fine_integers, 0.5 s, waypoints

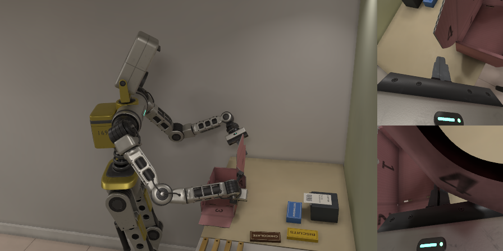R 518 -150 845, 15 70 -70, 97 -24 -3, 2. L 584 142 926, 38 -59 -71, -91 -9 -41, 0. Base. Camera 408 -1735 1897, -5 92 -39, 100 3 -6
51815,-15039,84468,-19854,-15422,-8061,224,58366,14207,92623,19091,-20198,11278,0,0,0,0

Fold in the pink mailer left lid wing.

51660,-15047,83879,-19906,-15437,-7954,0,57192,9866,92992,19062,-20198,11444,0,31,-6,-2
